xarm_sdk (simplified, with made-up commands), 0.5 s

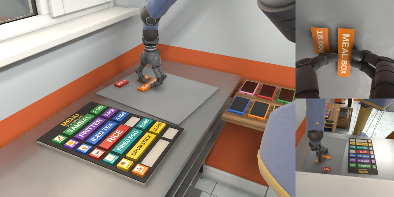R 100 -1053 20, 1 0 -100, -58 82 -1, 32, tips 0 -28 159, 15 26 160, -15 26 160. Base. Camera 494 177 661, -26 -83 -49, -95 30 0
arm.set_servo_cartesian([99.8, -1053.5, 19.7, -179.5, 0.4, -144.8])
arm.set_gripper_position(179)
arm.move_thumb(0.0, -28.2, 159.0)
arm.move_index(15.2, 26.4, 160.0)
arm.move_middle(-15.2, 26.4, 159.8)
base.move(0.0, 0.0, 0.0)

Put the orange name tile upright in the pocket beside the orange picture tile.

arm.set_servo_cartesian([102.2, -1045.5, 38.0, -179.6, 0.4, -147.4])
arm.set_gripper_position(94)
arm.move_thumb(0.0, -22.6, 156.5)
arm.move_index(15.2, 22.0, 158.9)
arm.move_middle(-15.2, 21.5, 158.1)
